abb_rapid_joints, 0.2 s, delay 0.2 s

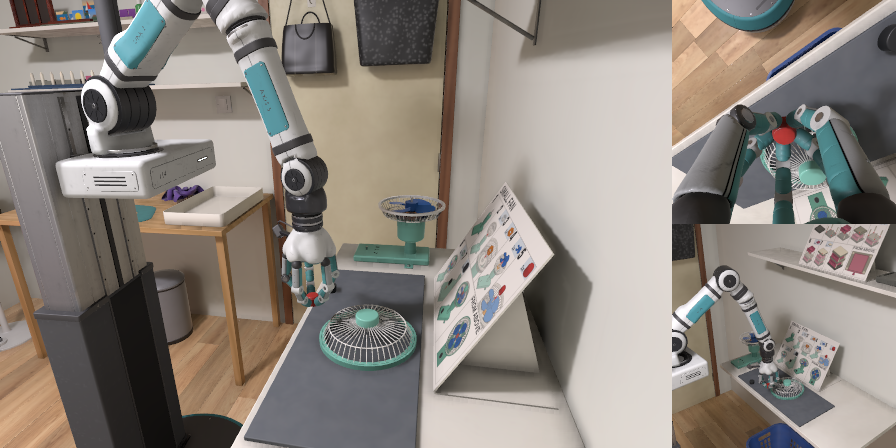R joints 15 43 116 0 21 -14, 496 -116 985, 0 0 -100, 100 -1 0, 21, tips 0 -18 146, 17 -6 146, 11 15 146, -12 15 146, -18 -5 147. Torso joints 900. Base. Camera 683 -852 1405, -17 93 -33, 99 16 -3
MoveAbsJ [15.0,42.5,116.4,0.1,20.8,-14.3], vmax, fine, tool0;
g_MoveTo 21.2;
Set_thumb [0.0,-17.5,145.8];
Set_index [17.4,-6.1,146.4];
Set_middle [11.1,15.4,146.1];
Set_ring [-12.0,15.0,145.9];
Set_little [-17.6,-5.5,146.6];
Set_torso [899.9];
Set_base [0.0,0.0,0.0];

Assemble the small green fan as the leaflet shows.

MoveAbsJ [5.3,37.8,113.9,0.0,27.9,-40.8], vmax, fine, tool0;
g_MoveTo 6.3;
Set_thumb [0.0,-4.0,138.2];
Set_index [-3.6,1.9,133.4];
Set_middle [-1.4,-1.6,134.3];
Set_ring [1.5,-0.3,134.3];
Set_little [4.3,1.1,133.4];
